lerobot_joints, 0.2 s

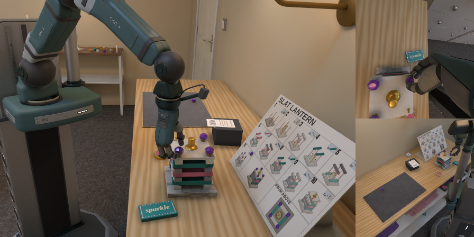R joints -16 34 89 57 94, 582 188 160, -14 59 -80, 17 -78 -60, 23, tips 15 28 124, 21 66 126, 4 66 126. Torso joints 615. Base. Camera 1082 -292 545, -67 63 -39, 67 74 5
{"j1.pos": -16.4, "j2.pos": 34.0, "j3.pos": 89.3, "j4.pos": 57.0, "j5.pos": 93.7, "grip.pos": 24, "thumb_x.pos": 14.8, "thumb_y.pos": 28.1, "thumb_z.pos": 123.9, "index_x.pos": 20.8, "index_y.pos": 65.6, "index_z.pos": 125.5, "middle_x.pos": 3.9, "middle_y.pos": 65.8, "middle_z.pos": 125.6, "t1.pos": 615.0, "forward.pos": 0.0, "left.pos": 0.0, "turn_left.pos": 0.0}

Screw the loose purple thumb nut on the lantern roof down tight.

{"j1.pos": -16.2, "j2.pos": 37.5, "j3.pos": 83.4, "j4.pos": 59.4, "j5.pos": 65.5, "grip.pos": 24, "thumb_x.pos": 14.8, "thumb_y.pos": 28.1, "thumb_z.pos": 123.9, "index_x.pos": 20.7, "index_y.pos": 65.8, "index_z.pos": 125.6, "middle_x.pos": 3.9, "middle_y.pos": 66.0, "middle_z.pos": 125.6, "t1.pos": 615.0, "forward.pos": -0.2, "left.pos": 0.0, "turn_left.pos": 0.0}
